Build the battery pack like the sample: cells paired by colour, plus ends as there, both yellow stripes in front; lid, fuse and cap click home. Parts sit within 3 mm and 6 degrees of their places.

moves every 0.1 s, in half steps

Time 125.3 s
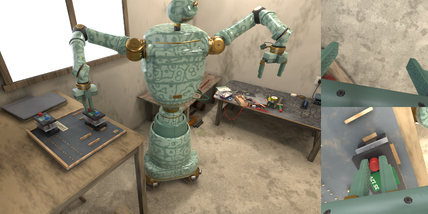C531 R403641469500600498576501565016e387554533 L646606495500600501598500520110e645535565

R497502501
R497502501500500500500
hold
R500496500
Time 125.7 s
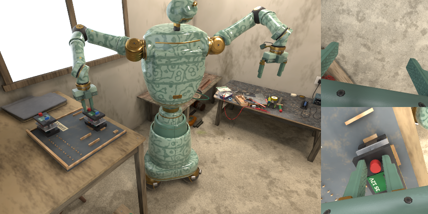C531 R402641469500600499576501565026e387554533 L645605494500600501598499520110e645534565

R500486500
R497472501
R489450509
R479430519500500500540
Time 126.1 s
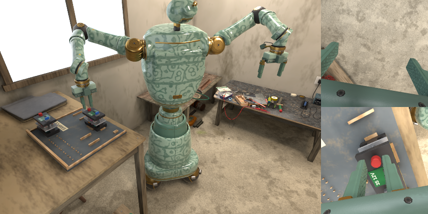C531 R401635470500600499576501565026e388551536 L645605494500600501598499520110e645534565

R468416528500500500540e525468554
R461414532500500500534e529468555
R466428527e526472544
R475448519
